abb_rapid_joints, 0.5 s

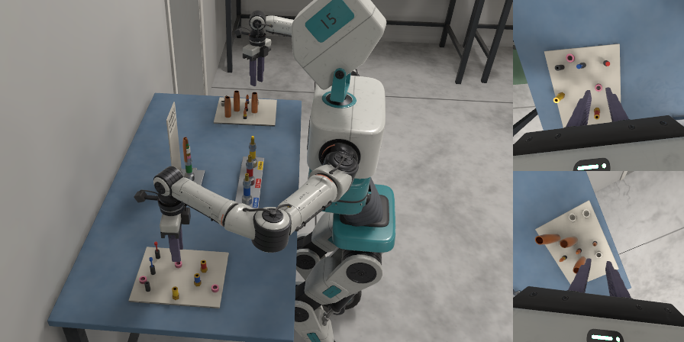R joints 125 80 -115 88 -84 100 -146, 410 -524 961, 0 0 -100, -45 -89 0, 36. L joints 102 66 -99 92 -85 92 -146, 470 406 907, 0 0 -100, 15 -99 0, 36. Torso joints 305. Base. Camera 78 1370 2008, 13 -77 -62, -98 -18 1
T_ROB_R: MoveAbsJ [125.1,79.6,-114.8,87.8,-84.3,100.0,-145.7], vmax, fine, tool0;
T_ROB_R: g_MoveTo 35.7;
T_ROB_L: MoveAbsJ [101.9,66.2,-99.2,92.1,-85.2,91.6,-145.7], vmax, fine, tool0;
T_ROB_L: g_MoveTo 35.6;
Set_torso [305.3];
Set_base [0.0,0.0,0.0];

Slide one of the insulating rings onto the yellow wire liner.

T_ROB_L: MoveAbsJ [100.2,66.2,-99.7,92.3,-86.2,89.5,-145.4], vmax, fine, tool0;
Set_base [0.2,0.0,0.0];
